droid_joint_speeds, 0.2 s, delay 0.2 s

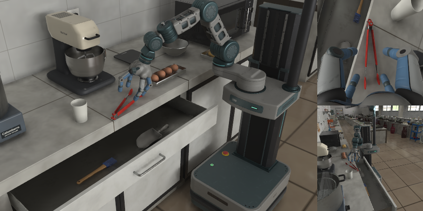R joints 86 -71 26 92 12 40 90, 549 -354 262, 31 -25 -92, -44 -90 9, 98, tips 0 -59 158, 59 0 158, 0 59 158, -59 0 157. Torso joints 517. Camera 1491 689 1024, -63 -58 -52, -68 74 0

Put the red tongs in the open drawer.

[0.01, 0.00, -0.01, 0.01, -0.01, 0.00, 0.00, 0.39, 0.000, 0.000, 0.000, 0.000, 0.000, 0.000, 0.000, 0.000, 0.000, 0.000, 0.000, 0.000, 0.000]
